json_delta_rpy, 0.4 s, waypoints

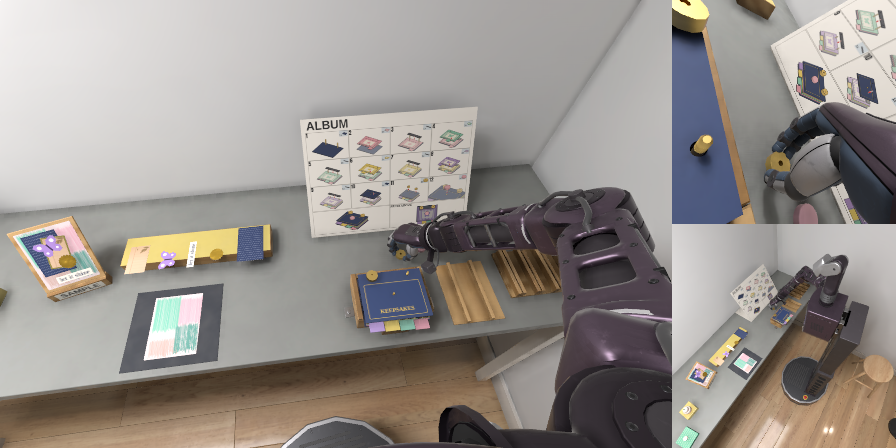R 494 -280 865, 0 0 -100, 84 55 0, 17, tips 13 25 104, 20 54 105, 6 55 105, -8 34 51, -17 33 46. Base. Camera 123 -21 1575, 57 -14 -81, -24 -97 0

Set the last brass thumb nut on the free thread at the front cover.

{"arm": {"position": {"x": -9.9, "y": -21.3, "z": 63.3}, "rotation": {"roll": -5.5, "pitch": -9.1, "yaw": -1.4}, "grip": 0.02, "thumb": {"thumb_x": 0.1, "thumb_y": 11.9, "thumb_z": -3.4}, "index": {"index_x": -0.8, "index_y": -4.9, "index_z": -1.2}, "middle": {"middle_x": -0.9, "middle_y": -7.4, "middle_z": -2.1}, "ring": {"ring_x": -0.9, "ring_y": 0.9, "ring_z": -3.2}, "little": {"little_x": -0.3, "little_y": 1.0, "little_z": -2.2}}}
